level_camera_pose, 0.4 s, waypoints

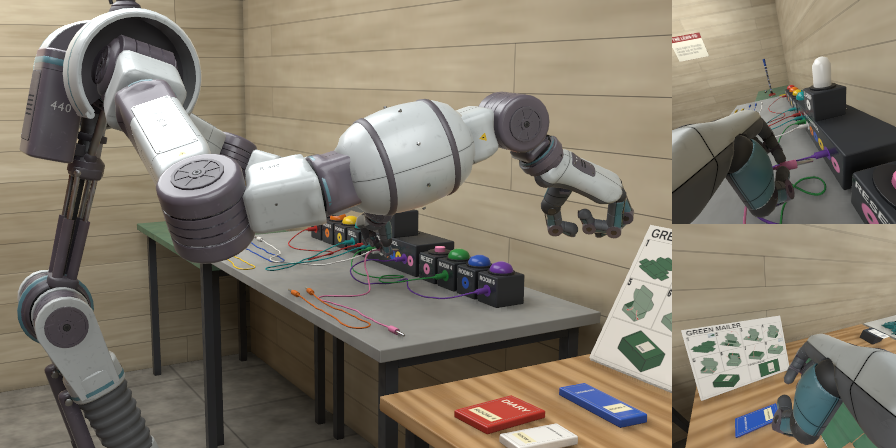R 388 253 1300, 10 88 46, 97 0 -23, 10, tips 24 37 133, 26 80 135, 9 54 92. L 118 474 2241, 22 90 37, 52 21 -83, 0, tips 25 -44 133, 27 -71 135, 9 -56 78. Base. Camera 553, 0 17 98, 100 1 0
R597563575510588546597500477010t500500500i500500500m500500500 L530618810522590537552521417000t500500500i500500500m500500500 B500500500

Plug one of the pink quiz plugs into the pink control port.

R597563575511588546597500477010i499500500 L534627816521590537553521418000t501492496i501507496m500501500
